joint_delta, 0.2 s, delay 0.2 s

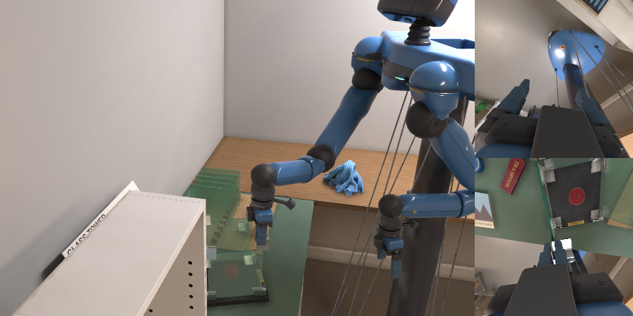R joints -40 46 58 0 -105 39, 540 176 238, 0 0 -100, 2 -100 0, 11. L joints 1 -50 143 0 -100 -1, 118 216 137, -12 0 -99, 0 -100 0, 94. Torso joints 806. Base. Camera 790 1391 1060, -13 -91 -40, -99 13 2

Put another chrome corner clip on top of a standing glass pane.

R500499484500518500489 L499500500500500501500 B500500500
